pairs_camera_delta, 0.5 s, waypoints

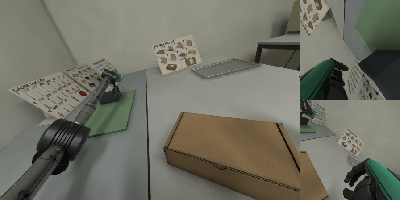R 283 -23 179, 18 58 79, -17 -77 61, 11, tips 15 34 124, 23 60 125, 6 60 126, -10 40 66, -21 39 59. L -271 -124 754, -73 8 68, -61 35 -71, 72, tips 15 12 123, 15 -105 124, 6 -43 74, -10 -40 66, -21 -39 60. Base. Head 29 2. Camera 1033, -24 -86 -46

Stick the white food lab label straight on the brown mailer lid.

R: position x=+0 y=+0 z=+0 grip=-1 thumb thumb_x=+0 thumb_y=+0 thumb_z=+0 index index_x=+1 index_y=+0 index_z=+0 middle middle_x=+0 middle_y=+0 middle_z=+0 ring ring_x=+0 ring_y=+0 ring_z=+0 little little_x=+0 little_y=+0 little_z=+0 | L: position x=+7 y=+34 z=+34 rotation rx=-1.8 ry=-2.4 rz=+5.9 thumb thumb_x=+0 thumb_y=+0 thumb_z=+0 index index_x=+0 index_y=-1 index_z=-1 middle middle_x=+0 middle_y=+0 middle_z=+1 little little_x=+0 little_y=+0 little_z=+0 | base forward=+0 left=+0 turn_left=+0.0
